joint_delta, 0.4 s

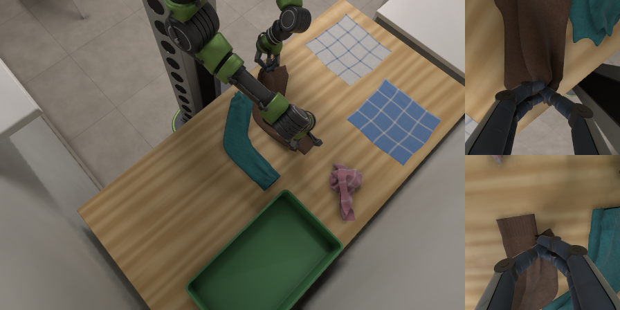R joints 6 -3 75 43 -66 84, 447 -193 844, 7 -2 -100, -30 -95 0, 0, tips 0 -1 143, 12 1 145, -12 1 146. L joints -41 -16 88 33 -89 56, 218 27 844, 7 -2 -100, -93 -37 -6, 0, tips 0 7 146, 12 -6 147, -12 -4 147. Torso joints 843. Base. Camera 441 -624 1750, -16 29 -94, 86 51 1

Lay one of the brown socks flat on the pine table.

R461569385512535516501t500520487i500483491m500483491 L584537427479465425500t500474484i500519490m500520489 B500500500
